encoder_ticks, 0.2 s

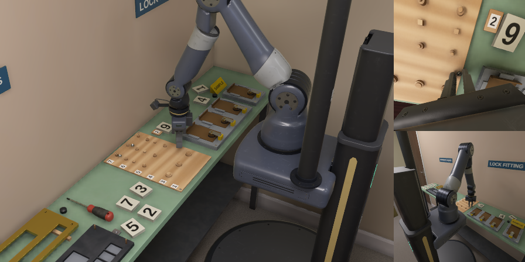R joints -9 47 110 0 24 -20, 407 53 18, -1 0 -100, 48 -88 0, 17. Torso joints 473. Base. Camera -260 1253 1008, 37 -74 -57, -89 -46 2
1949,2577,3294,2045,2325,1825,17,473,0,0,2048

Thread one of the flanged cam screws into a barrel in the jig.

1948,2579,3292,2045,2326,1826,2,473,0,0,2048
